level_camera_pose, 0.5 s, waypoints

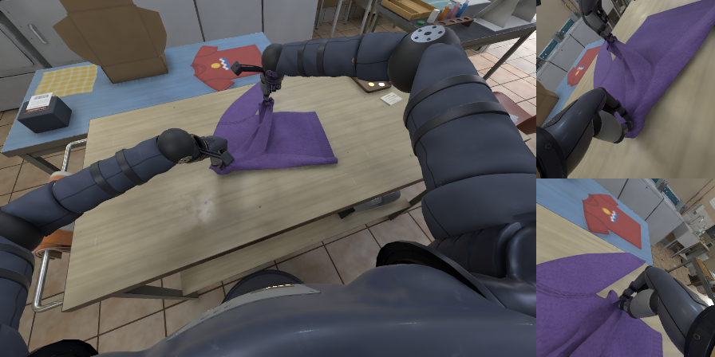R -5 465 624, 0 100 1, -9 -1 100, 0, tips 13 37 125, 17 51 125, 6 45 63, -10 43 56, -22 42 51. L -144 511 372, 0 100 0, -29 0 -96, 0, tips 16 -39 123, 17 -53 124, 7 -45 62, -10 -43 56, -22 -42 51. Base. Head -15 58. Camera 1393, 0 85 53, 100 0 0
R499616406500600501491499600000t500500500i500500500m500500500r500500500l500500500 L464628343500600500471500404000t500500500i500500500m500500500r500500500l500500500 B500500500 E500500

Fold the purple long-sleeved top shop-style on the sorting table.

R501611401500600500491500600000t507540478i508462476r499499500l501499501 Lt504469484i506530482m500500501
